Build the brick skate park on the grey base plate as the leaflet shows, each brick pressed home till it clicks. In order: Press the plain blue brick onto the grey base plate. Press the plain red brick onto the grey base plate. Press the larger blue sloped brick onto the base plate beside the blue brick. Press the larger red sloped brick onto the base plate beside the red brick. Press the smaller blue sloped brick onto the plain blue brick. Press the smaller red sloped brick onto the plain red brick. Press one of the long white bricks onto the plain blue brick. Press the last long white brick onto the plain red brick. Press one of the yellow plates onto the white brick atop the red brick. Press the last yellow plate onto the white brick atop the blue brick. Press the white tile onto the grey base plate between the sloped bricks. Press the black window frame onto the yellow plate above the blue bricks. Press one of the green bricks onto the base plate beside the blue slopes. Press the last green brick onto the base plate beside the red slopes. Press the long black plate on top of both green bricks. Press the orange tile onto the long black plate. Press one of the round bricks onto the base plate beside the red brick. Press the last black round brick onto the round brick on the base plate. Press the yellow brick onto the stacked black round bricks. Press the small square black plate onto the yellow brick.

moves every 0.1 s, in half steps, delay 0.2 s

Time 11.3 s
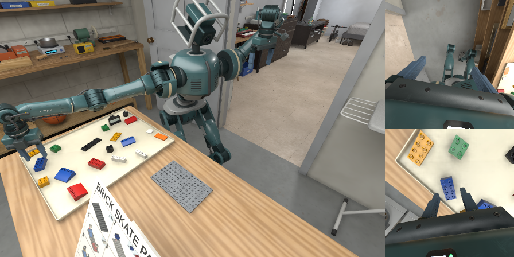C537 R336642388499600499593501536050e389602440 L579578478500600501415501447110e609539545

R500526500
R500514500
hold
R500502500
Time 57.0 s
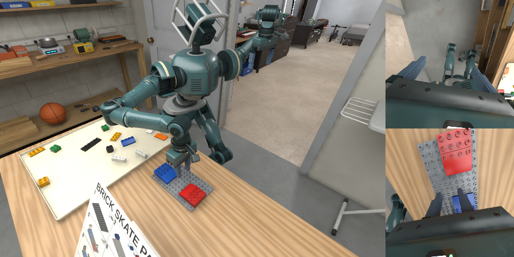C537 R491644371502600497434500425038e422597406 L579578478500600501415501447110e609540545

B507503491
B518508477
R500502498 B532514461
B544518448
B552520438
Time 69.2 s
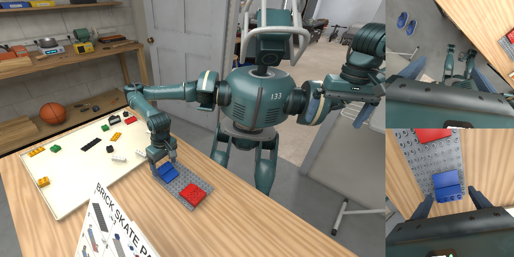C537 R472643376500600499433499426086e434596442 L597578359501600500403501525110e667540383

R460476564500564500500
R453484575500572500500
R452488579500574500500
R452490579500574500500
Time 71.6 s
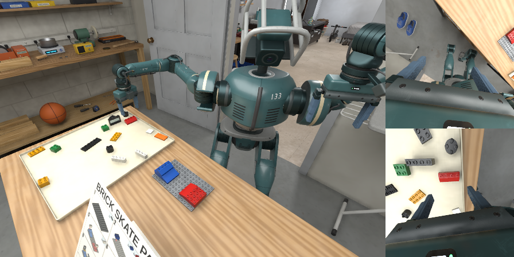C537 R413635467501600500561500579082e473586513 L597578359501600500403501525110e667540383

R498514502
R500504500500500502500
R500500500
hold
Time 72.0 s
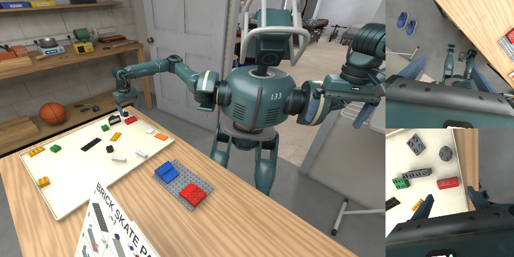C537 R412638470500600500568499573082e473586513 L597578359501600500403501525110e667540383

R500502500
R498516500500502500500
R494532501500504500500
R492540501500504500500e492516497
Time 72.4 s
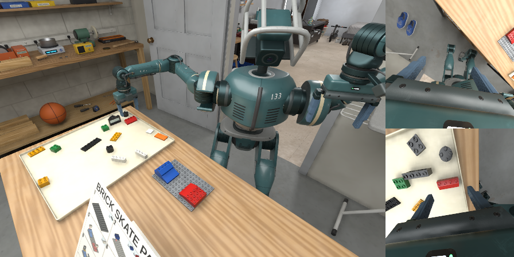C537 R412638470500600500568500573082e474586513 L597578359501600500403501525110e667540383

R494540501500504500500e496518500
R498534502500504500500
R500526500
R500518500
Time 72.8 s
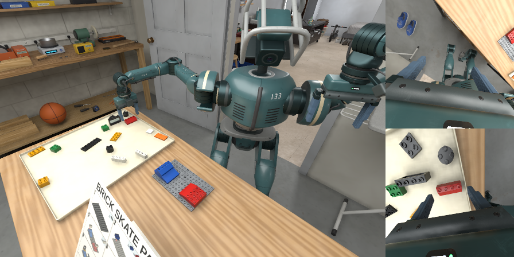C537 R411647470500600500570500571082e473589513 L597578359501600500403501525110e667540383

R498512500
hold
hold
hold
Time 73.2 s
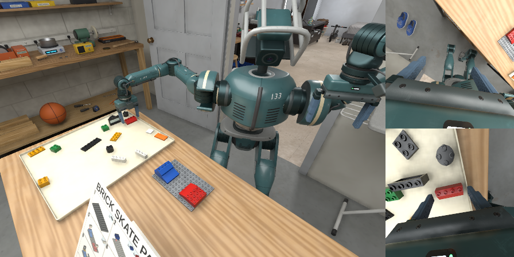C537 R410650470500600500571500571082e473590513 L597578359501600500403501525110e667539383

R500500500500500500460
R500500500500500500460
R500500500500500500460
R500500500500500500460
R502500500500500500460
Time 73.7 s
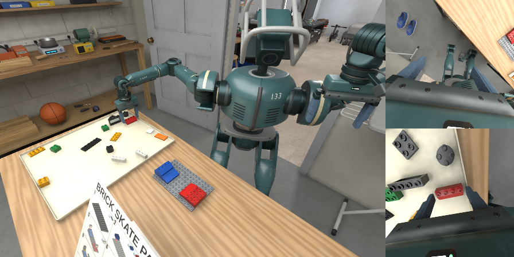C537 R410650470500600500571500571070e473590513 L597578359501600500403501525110e667539383

R502500500500500500490
R500492498500498500490
R500480498500496500490
R510470487500486500500
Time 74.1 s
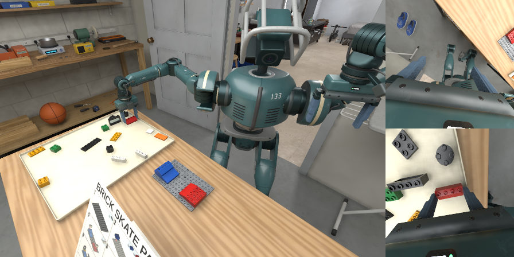C537 R410650470500600500571500571063e473590513 L597578359501600500403501525110e667539383

R524466467500470500500
R541466443500454500500e500496500
R556468422500440500500e489502493
R568472410500430498500e483500490
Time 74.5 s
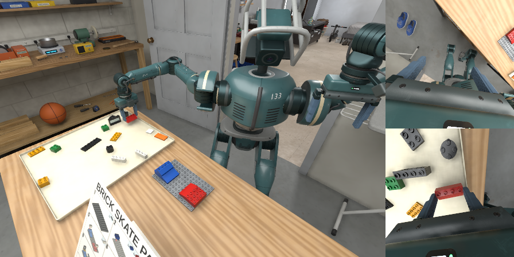C537 R413645467500600500562500578063e473588513 L597578359501600500403501525110e667539383

R573476400500424498500e470502482
R575482396498424498500
R575484394498424498500
R577488397500424498500
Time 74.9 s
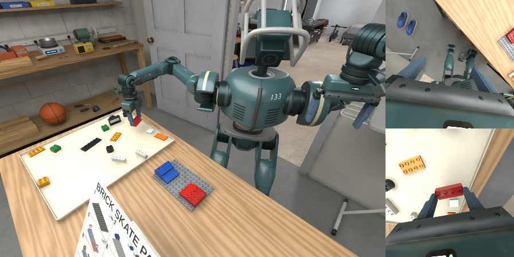C537 R427638448499600501517499598063e469588511 L597578359501600500403501525110e666540383

R577488397500422498500e429512439
R575490396498424498500
R575490394498424498500
R575492394500424500500
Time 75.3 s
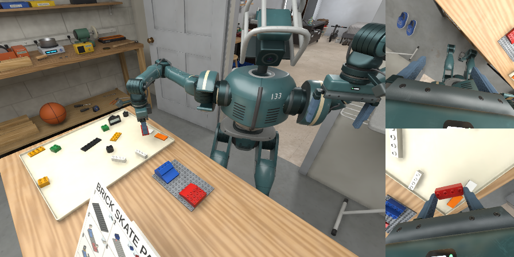C537 R444635426500600501460499592063e456589500 L597578359501600500403501525110e667540383

R577494395500424500500
R577496397498424498500
R577496395498424498500
R575498396500424498500
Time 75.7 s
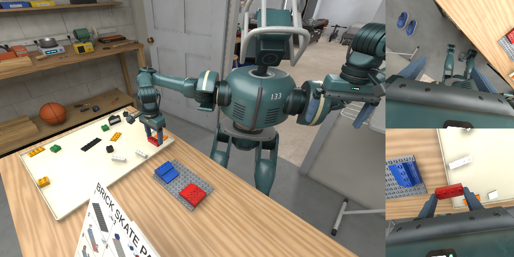C537 R460633404499600501417499556063e440591475 L597578359501600500403501525110e667540383

R577500395500422500500e492516338
R579502395498422500500e511510346
R577504395498424500500e524508358
R575508398498426498500
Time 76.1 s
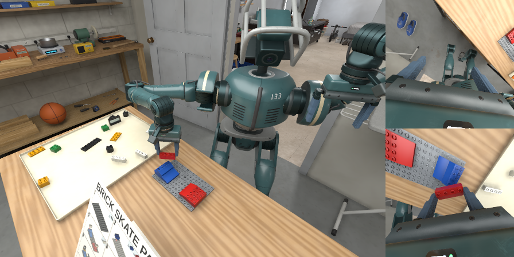C537 R477633382500600501400500502063e434595441 L597578359501600500403501525110e667540383

R573512402500428498500
R563518415500436500500
R551526432498446500500
R532528454498462500500
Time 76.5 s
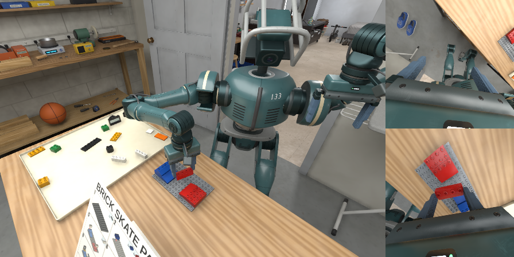C537 R494634361500600501414501449063e441597412 L597578359501600500403501525110e667540383

R515530478498480500500
R503524492
R498512500500498500500
hold
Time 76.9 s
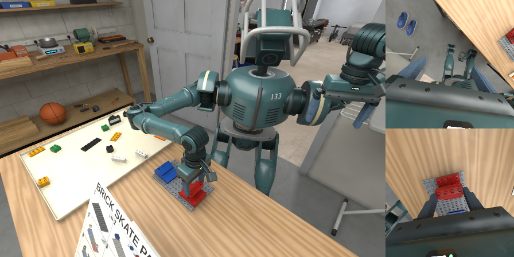C537 R502640350500600500433500426063e448600401 L597578359501600500403501525110e667540383

hold
R500504500498502498500
R500508502498504498500
R500508502
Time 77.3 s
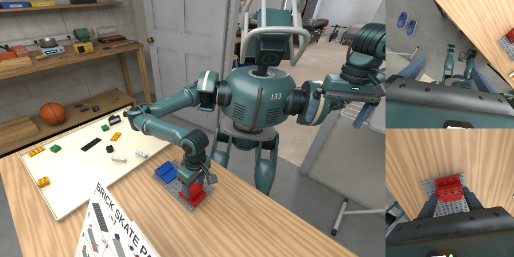C537 R501642350500600500434500425063e448601402 L597578359501600500403501525110e667540383

R500506500
R500506500
R500508500
hold
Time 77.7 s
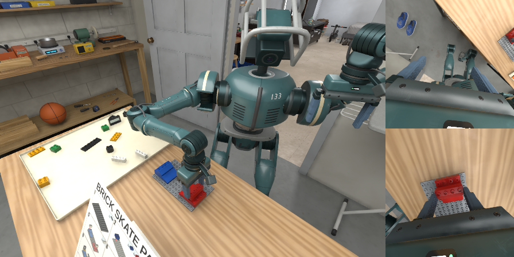C537 R501643350501600499432500426063e447601402 L597578359501600500403501525110e667540383

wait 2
R500508500
R500514500
R500520500
R500524500
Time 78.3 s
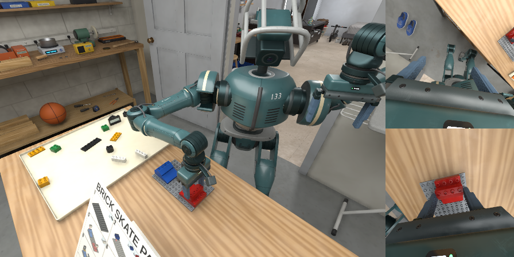C537 R501644350500600499433500426063e447602403 L597578359501600500403501525110e667540383

R500528500
R500526500
R500530500
hold
